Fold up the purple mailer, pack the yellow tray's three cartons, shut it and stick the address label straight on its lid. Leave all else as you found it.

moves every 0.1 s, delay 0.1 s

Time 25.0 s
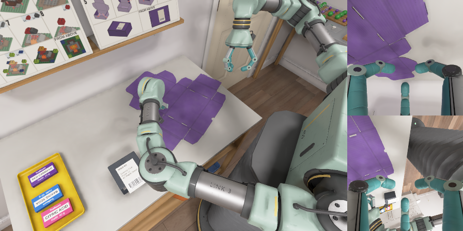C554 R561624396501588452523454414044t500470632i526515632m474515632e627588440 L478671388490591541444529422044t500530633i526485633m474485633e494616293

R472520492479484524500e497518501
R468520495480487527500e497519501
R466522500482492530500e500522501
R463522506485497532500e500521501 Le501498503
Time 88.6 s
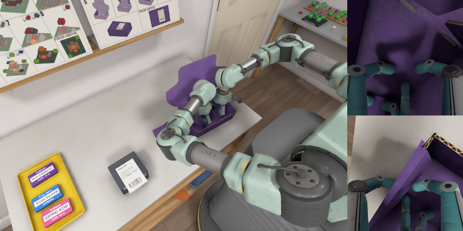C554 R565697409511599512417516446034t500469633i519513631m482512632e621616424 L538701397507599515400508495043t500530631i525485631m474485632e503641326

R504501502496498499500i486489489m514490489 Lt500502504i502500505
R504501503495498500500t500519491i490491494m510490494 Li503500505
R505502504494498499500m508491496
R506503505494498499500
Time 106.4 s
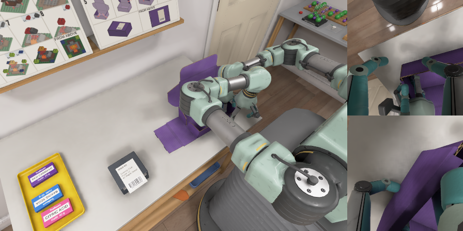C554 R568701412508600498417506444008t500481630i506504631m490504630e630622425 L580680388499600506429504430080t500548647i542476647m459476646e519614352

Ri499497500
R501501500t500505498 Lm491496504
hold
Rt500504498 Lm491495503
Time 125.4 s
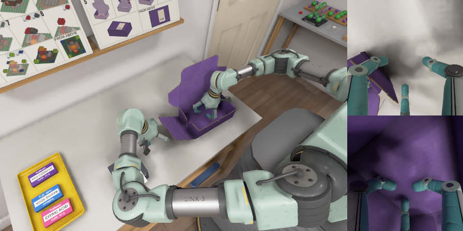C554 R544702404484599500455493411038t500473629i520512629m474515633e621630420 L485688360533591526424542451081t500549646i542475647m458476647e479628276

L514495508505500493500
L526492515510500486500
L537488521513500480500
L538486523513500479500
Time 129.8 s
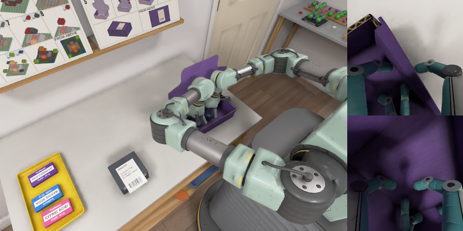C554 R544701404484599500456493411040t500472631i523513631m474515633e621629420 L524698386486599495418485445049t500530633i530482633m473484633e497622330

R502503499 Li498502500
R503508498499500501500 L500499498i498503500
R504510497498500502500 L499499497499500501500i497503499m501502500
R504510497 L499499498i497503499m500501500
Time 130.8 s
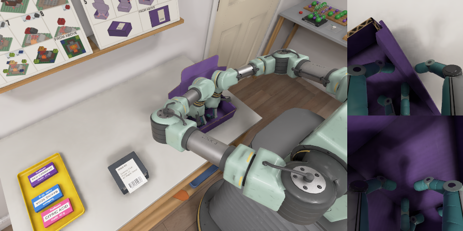C554 R544702404482598499456492410040t500472630i523514630m474515633e622630420 L524698385485599494418484445044t500530633i526485633m474485633e497622331

L499503499496503493500t500495500m505503500
L499504499498502493500t500499500i495503500m505503500
L498505498500501494500i495504500
L498504498502500495500m504504500
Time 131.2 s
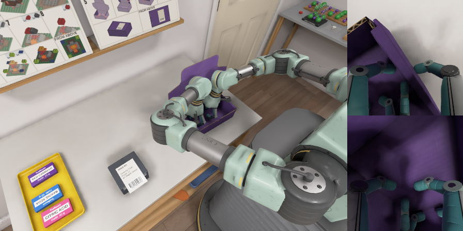C554 R544702404482598499456492410040t500472630i523514630m474515633e622630420 L524698385491599491415488448038t500528633i523485633m479486633e497623330

L496504497502500497500i496505499m504505499
L496504497502500497500i496505499m504505499
L496504496i495505499m504505499
L495503496501500498500m504505499
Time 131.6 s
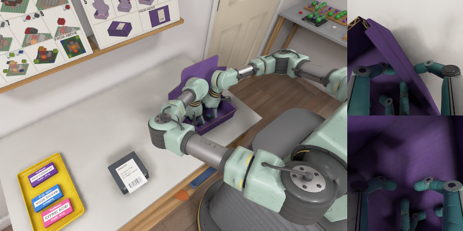C554 R544702404482598499456491410040t500473630i523514630m474515633e622630420 L524699385497600494415494448035t500529633i520486634m481487633e496624327

L495503496501500498500i496506499
L495503496501500498500i496506499m504506499
L495503496501500499500
Li495507499m500504499
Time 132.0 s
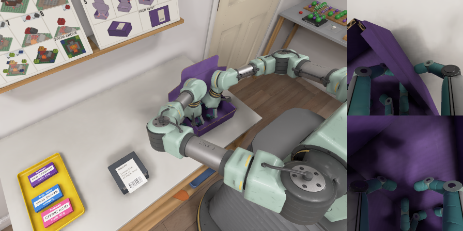C554 R544702404482598499456491410040t500473630i522514630m474515633e622630420 L524699385500600496415498448033t500528633i518485634m482486634e495625326

hold
L495503496
Li495508498
Lm500504499
L496501497500500499500i495509498
L497499498502500497500
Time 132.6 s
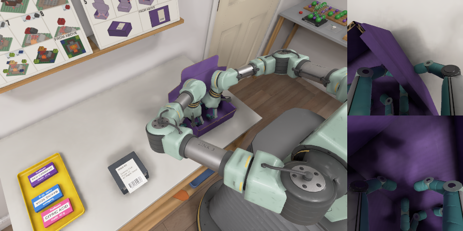C554 R544702404482598499456491410040t500473630i522514630m474515633e622630420 L524699385501600496414499448032t500528633i515485635m482486634e494625325

L498497499504500495500i495509498
L497497499505499493500i494509497
L497497498506499492500i494509497
L496497498505499492500i494509497
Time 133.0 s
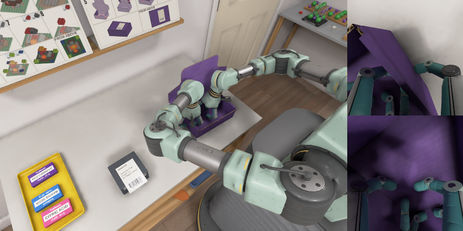C554 R544702404482598499456491410040t500473630i522514630m474515633e622630420 L524699385506600500415505448030t500528633i513487636m481488634e493627322

L496498498505500493500i494509497
L495498497504500494500i493509496
L494499497504500495500i493510496
L494499497503500496500i493510496
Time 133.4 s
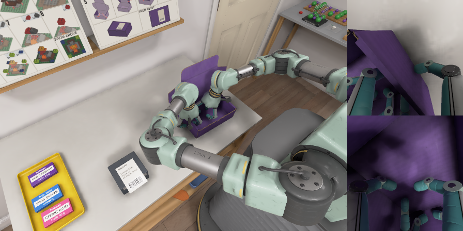C554 R544702404482598499456491410040t500473630i522514630m474515633e622630420 L524698385516599506416517448028t500528633i511488637m481488633e490629317

L493500497503500496500t500492497i490512490m508505495
L493501497503500496500t500486494i483516482m515510489
L493501497503500496500t500482491i478519474m521513483
Lt500483491i482520478m516514486
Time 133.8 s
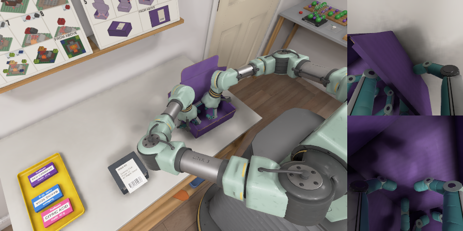C554 R544702404482598499456491410039t500473629i522515630m474515633e622630420 L524698385522597510417524449019t500524632i504489633m488489630e489631312

Lt500483491i485518484m514512488
Li483515484m515510489
L500498500t500487493
Li484512484m515508488
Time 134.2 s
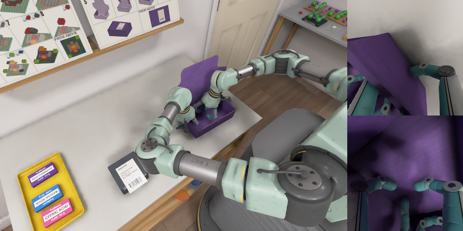C554 R544702404482598499456492411040t500473629i522514630m474515633e622630420 L523698384523597511418525450006t500519631i501497630m490495629e488631311

Lt500484491i482513482m516509487
L500499500500500500500
R503505498t500494508i507502507m497502504 L500500500497500503500
R503500498t500486515i511505511m491506510 L501502500494500506500
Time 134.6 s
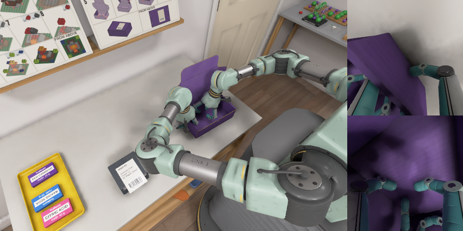C554 R544702404482598499456491411040t500473630i522514630m474515633e622630420 L522698384522597511417525449006t500518632i501496631m490495630e488631311

R503489498t500481516i519509516m489507511 L501503500492500508500
R504478498t500478513i517509513m488507509 L501504500491499509500
R505465499t500477508i517509509 L501505500490499509500
R505452496t500485501i514507504 L501505499491499509500
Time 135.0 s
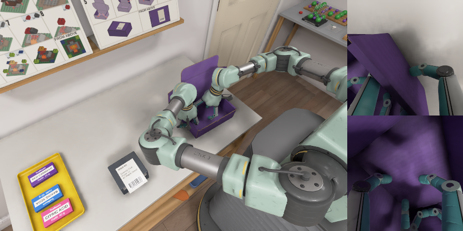C554 R545697403483598499456491411073t500455646i538522645m461523645e622627421 L522699384513599502416512447005t500517632i501496631m490495630e490628317

R504444490500504499500t500496500i504502501 L501505499494500506500
R504447481499508498500t500503500i499500500
R502460467499516496500
R501474456498523494500 L500504498499500500500
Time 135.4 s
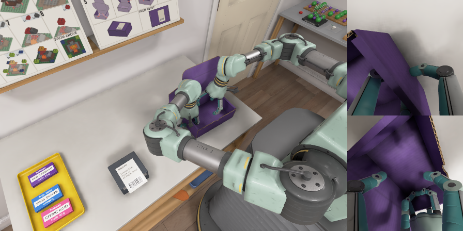C554 R546678399483599499450491414084t500449647i544525647m458524646e622615425 L522699384506600495416502446005t500518632i501497631m490495630e493626323

R500484448497527493500
R499488447497529493500
R499489447497529493500
R499490447498529493500
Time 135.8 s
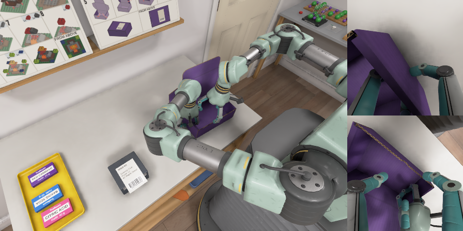C554 R546673382491600501425494434082t500451647i543525647m458524646e611604421 L522699384506600495416502446005t500518632i501497631m490495630e493625323

R495494451498526493500
R490500457498522495500
R484509470498514497500
R482515481499507498500
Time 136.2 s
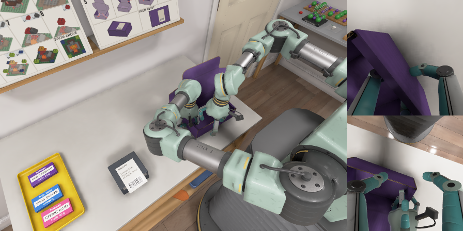C554 R544671365499600500408499460082t500451647i543525647m458524646e597596412 L522699384506600495416502447005t500517632i501497631m490495630e493625323

R486513492
hold
R499501500
hold
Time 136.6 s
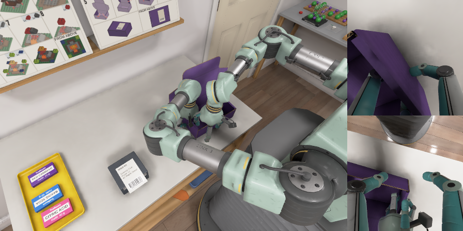C554 R540675362500600500407500464082t500451647i543525647m458524646e591598407 L522699384506600495416502447005t500517632i501497631m490495630e493625323

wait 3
R501499500
R501499501
hold
hold
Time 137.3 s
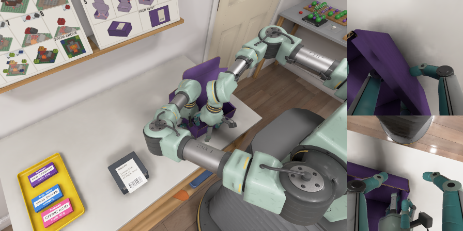C554 R540675362500600500407500464082t500451647i543525647m458524646e591599407 L522699384506600495416502447005t500517632i501497631m490495630e493625323

hold
R500504499
R500509499
R500513499 L501505498
R501512500 L501506498
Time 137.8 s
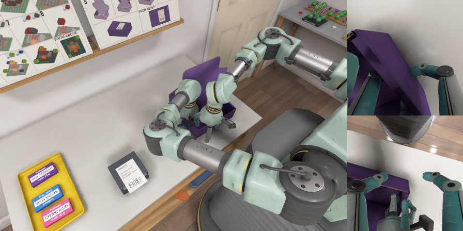C554 R540678362500600500407500464082t500451647i543525647m458524646e591600407 L522699384506600495416502447005t500517632i501496631m490495630e493625323

R501511500e502515501 L501507498
R502510500 L501508498
R503513501i499499500m499501501 L501509498
R503515501 L501509499
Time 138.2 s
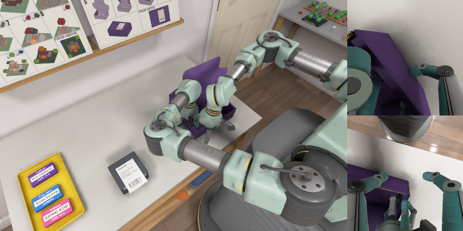C554 R540680362498600501407499464082t500451647i543525647m459524645e591603407 L522699384505600495416502446005t500517631i501496631m490495630e493626323

R503515501 L501509499
Rm498501503
Rm498502504
Rm497502505
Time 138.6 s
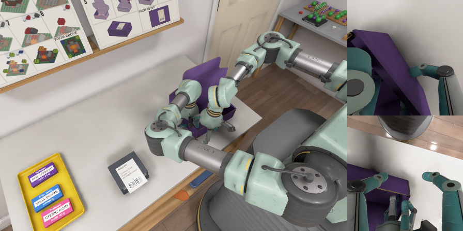C554 R539681362496600502407497464081t500451647i542524647m459524644e591604407 L522699384505600495416502446006t500517631i501496631m490495630e493626323

hold
Rm496502506 L501508499t500486492i483513483
R503511499 L501504499t500492495i492508490m510505492
R503510499m495503505 L501500499t500503500i511497499m496496499
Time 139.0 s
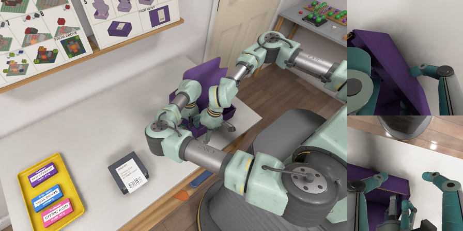C554 R539681363495600502407496464080t500451647i542524647m460523645e591604407 L522699384505600495416502446006t500517631i501496631m490495630e493626323

R503510499m494503505 L501499499t500512502i524489502m485490502
R503509499m493503504 Lt500514503m484490504
R504508499 Li517491502m488493503
R504506499m491502503 Lt500503500i508496501
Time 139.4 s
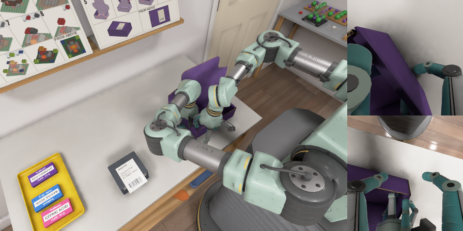C554 R539680362496600502407497464080t500451647i542524647m461525647e591603407 L522699384506600494416502446040t500530633i523486632m476486632e493626323

R503500500m491502503 L501496500501500500500
R503493500m491502502 L501493501
R507482500 L501490501502500500500
R515473500 L502488501502500500500
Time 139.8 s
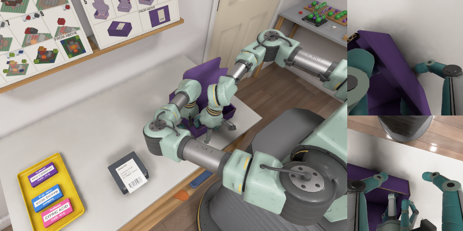C554 R540679362498600501407499463084t500451647i542524647m454526650e591602407 L522698384506600495416502446044t500530632i526485633m474485633e493625323

R530472505m503499498 L502482500502500500500
R542479512m506498497 L503474500
R550486518 L502467500
R549490520e542494528 L502464500
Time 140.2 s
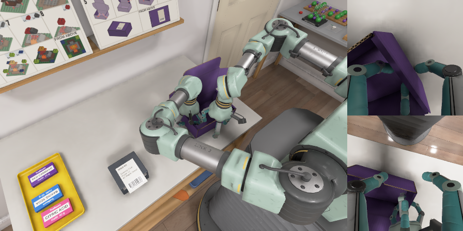C554 R550671365499600500407499464083t500451647i542524647m457525647e596594412 L522692384506600497416504446044t500530632i526485633m474485633e491622322

R535494514 L501463500
L501465499500500500500
L501475499
hold
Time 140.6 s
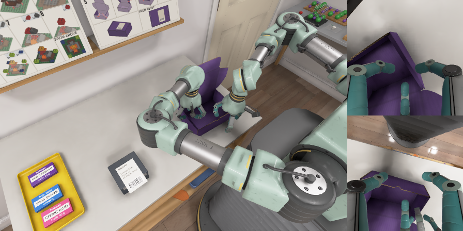C554 R561669370499600500407499464082t500451647i542524647m458524647e607592419 L523679385506600498416503446044t500530632i526485633m474485633e489613323

hold
hold
R502499500 L501499500
R505498503t500504500i496498500m504498500 L501498499500498500500t500503502i504498504m495497504
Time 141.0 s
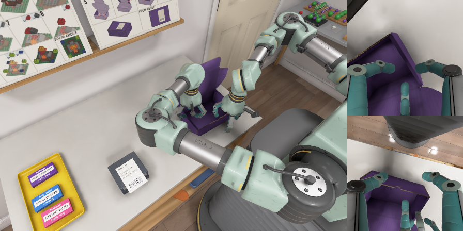C554 R561669369500600500407500464082t500451647i542524647m458524647e607592419 L523678384506600497416503446044t500530632i526485633m474485633e489611323

R521497519501499501500t500511494i490494492m510494492 L499495494501488501500t500507509i512493514m488493514
R538495537502498501500t500512491i490494491m510494491 L497491489501477502500t500521514i514492512m485492512
R552494551502497502500t500511488i489494487m511494487 L497489485502468503500t500523511i519489508m481489508
R557493555502497502500t500509495i497498499m503498499 L498488485501466502500
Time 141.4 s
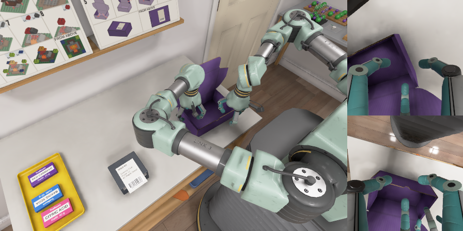C554 R568668378499600501407500462058t500463640i532518639m468518639e615592423 L521676382505600499426503433074t500545644i539477645m461477645e488609321

R558494556502497502500t500507499i490495498m510494498e587505520 L497488484501465502500
R557494555503497501500t500498501i497499496m503498497e588507513 L496488484501465502500
R556494554503497501500t500497499i500500495m501500496 L496489484502465503500t500502499
R556494554503497501500t500499496i502501497m498501497 L496489484502465503500
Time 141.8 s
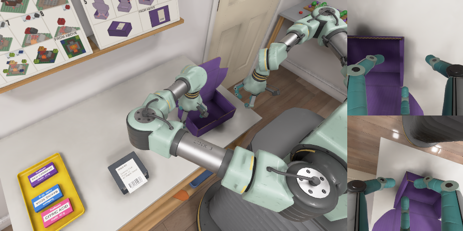C554 R588666398496600503409498459043t500468637i524514634m476514634e645592431 L520672377501600502461503408098t500557647i550471647m450471647e485603316

R555493554503497501500t500503497i499499498m501499498 L496489484502465502500
R553493551503497501500t500506499i490494495m509494495 L496488484501465502500
R537495535t500499501i501500500m499500500 L496489484501465502500e497487492
R518497517t500500499 L496488484501465502500
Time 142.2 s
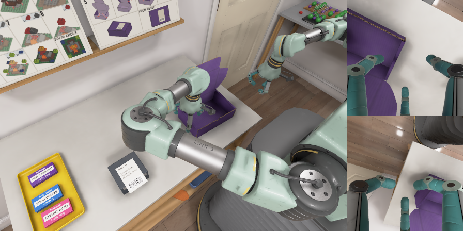C554 R608664417494600506411497455036t500471634i521512630m479512630e676594428 L519669372497600504503504400100t500558646i550471647m450471647e483597312

Ri505503503 L496489484501465502500
Rm498502501 L494489485502467502500
L496493489501477502500
hold
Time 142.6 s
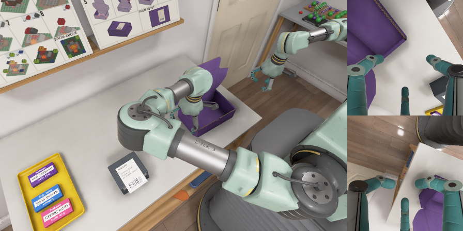C554 R610664420494600507411498455044t500470632i526515633m474515632e682595427 L517665367492600504543507410100t500558646i550471647m450471647e482591309

hold
R501499499
hold
L500499498
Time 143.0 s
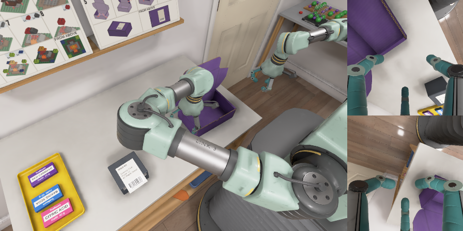C554 R610664420494600507411498455044t500470632i526515633m474515632e682595427 L517665366491600503548507412100t500558646i550471647m450471647e482589309

hold
R500498498
R499498497
hold
hold
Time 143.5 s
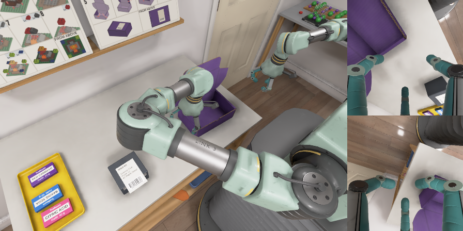C554 R610664419494600507411498455044t500470632i526515633m474515632e682595427 L517665366491600503548507412100t500558646i550471647m450471647e482589309

R500499499
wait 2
B499502497
B497510488
B493521476
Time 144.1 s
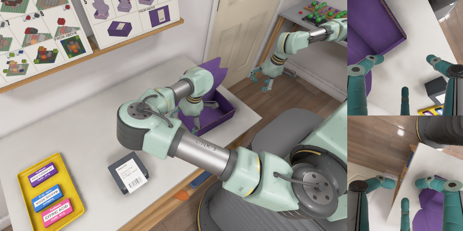C554 R610664419494600507411498455044t500470632i526515633m474515632e682595426 L517665366491600503547507412100t500558646i550471647m450471647e482589309

B489533462
B486543450
B484553440
B483560432
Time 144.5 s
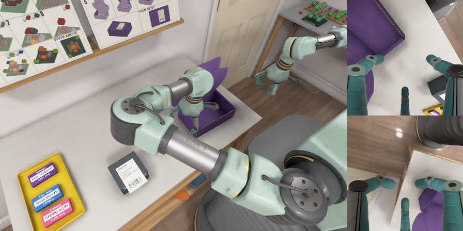C554 R614664410495600507407498464044t500470632i526515633m474515632e686595410 L517665365492600504539507408100t500558646i550471647m450471647e476589311

B482565425
B481567422
B481568421
B481567423
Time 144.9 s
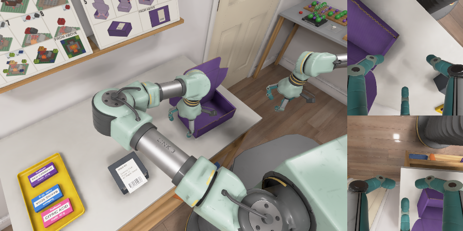C554 R620664387497600508401498483044t500470632i526515633m474515632e690595373 L515665363493600505519507402100t500558646i550471647m450471647e465589319

B482563427
L499499500 B483557434
B486550442
B488541453
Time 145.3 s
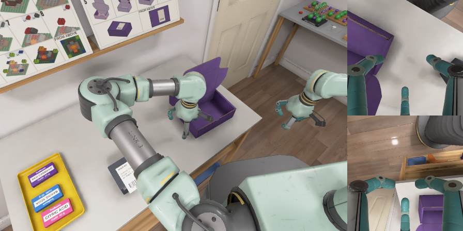C554 R620664363498600509400498504044t500470632i526515633m474515632e687595335 L513665362494600507499507400100t500558646i550471647m450471647e455589329

B491530465
B494518479
L503498499500500500500
hold
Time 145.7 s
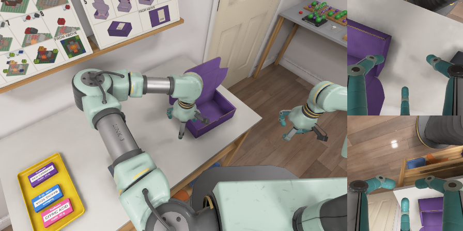C554 R618664352500600509401498515044t500470632i526515633m474515632e682595316 L512665362495600507488507401100t500558646i550471647m450471647e451589335

hold
hold
hold
hold
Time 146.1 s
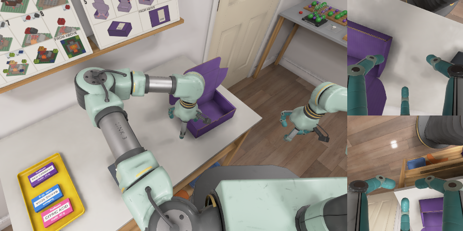C554 R620664352499600509401498515044t500470632i526515633m474515632e682595316 L513665362495600507488506401100t500558646i550471647m450471647e451589335

hold
hold
hold
hold
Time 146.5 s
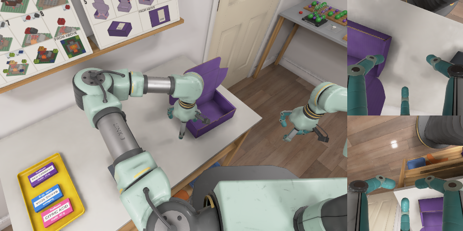C554 R619664352499600509401498515044t500470632i526515633m474515632e682595316 L512665362495600507488507401100t500558646i550471647m450471647e451589335

hold
hold
L473500492500496499500
L448502486500492499500
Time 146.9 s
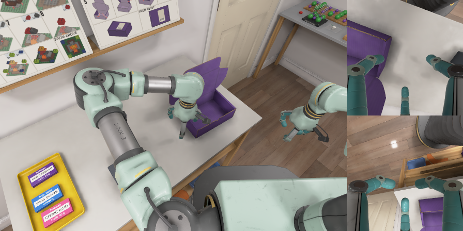C554 R619664352499600509401498515044t500470632i526515633m474515632e682595316 L512665362495600507488507401100t500558646i550471647m450471647e451589335

L426503480499488499500
L423503478499488499500
L423503479499488499500
L425503480499488499500
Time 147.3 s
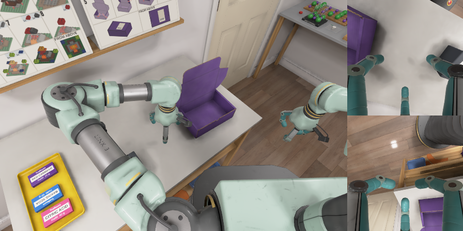C554 R619664352499600509401498515044t500470632i526515633m474515632e682595316 L492666356496600506500506400100t500558646i550471647m450471647e433591321

L425503480499488499500
L426503480499488500500
L425503479499488500500
L425503479499488500500
